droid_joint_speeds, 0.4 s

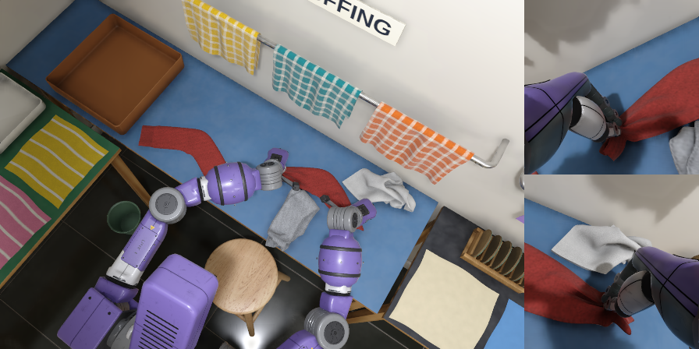R joints 119 24 -63 59 40 -82 53, 758 -210 813, 0 0 -100, 91 -42 0, 0, tips 13 41 124, 21 47 125, 5 49 126, -13 47 122. L joints 136 12 -100 56 67 -72 69, 748 78 815, 0 0 -100, -94 -35 0, 0, tips 15 -40 125, 22 -51 126, 6 -50 125, -12 -47 121. Torso joints 218. Base. Camera 283 -156 2126, 30 19 -93, 57 -82 1

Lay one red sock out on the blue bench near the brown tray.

[0.16, -0.03, 0.06, -0.02, -0.01, -0.13, -0.07, 1.00, 0.000, 0.000, 0.000, 0.000, 0.000, 0.000, 0.000, 0.000, 0.000, 0.000, 0.000, 0.000, 0.14, -0.01, 0.09, -0.01, 0.01, -0.13, -0.08, 1.00, 0.000, 0.000, 0.000, 0.000, 0.000, 0.000, 0.000, 0.003, 0.001, 0.000, 0.000, 0.000, 0.000, 0.000, 0.000, 0.000]
